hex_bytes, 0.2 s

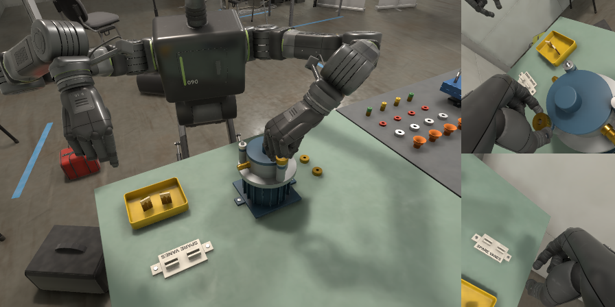R -248 368 436, 1 100 0, 42 0 -91, 7, tips 15 31 124, 15 63 125, 6 44 74, -10 40 66, -22 39 60. L 92 440 503, -1 100 0, 98 1 21, 12, tips 17 -28 124, 16 -64 125, 7 -45 62, -10 -42 56, -22 -42 51. Base. Camera 1417, -3 65 76, 100 5 0

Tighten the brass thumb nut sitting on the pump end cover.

8008007FC800800800EC88008008008008008008008008008008008008008008007FC7FE8037FB7F59E5FFF800800800800800800800800800800800800800800800800800800
